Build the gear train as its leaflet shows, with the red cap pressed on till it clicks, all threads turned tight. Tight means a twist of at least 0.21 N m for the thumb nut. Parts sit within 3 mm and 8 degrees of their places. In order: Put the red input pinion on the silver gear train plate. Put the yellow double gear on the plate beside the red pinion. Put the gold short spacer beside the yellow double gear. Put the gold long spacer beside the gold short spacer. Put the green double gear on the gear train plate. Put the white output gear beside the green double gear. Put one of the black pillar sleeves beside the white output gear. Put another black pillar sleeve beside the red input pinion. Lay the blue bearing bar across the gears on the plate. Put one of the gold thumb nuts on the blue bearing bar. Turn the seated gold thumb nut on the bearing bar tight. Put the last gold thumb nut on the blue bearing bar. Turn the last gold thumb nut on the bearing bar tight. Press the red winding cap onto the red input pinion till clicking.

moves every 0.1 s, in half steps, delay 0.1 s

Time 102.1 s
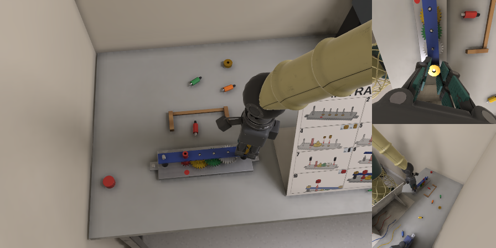C562 R535685332499600500526500597023e586526292

hold
R497498500
hold
R498498499500496500500
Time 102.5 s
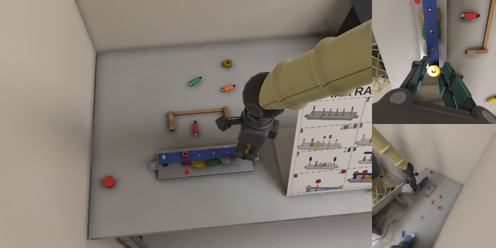C562 R535685332499600500525500597034e586526292

R501500498500460500500
R503500500500414500500e552510541
R502500501500392500500
R502500501499386502500e569524558
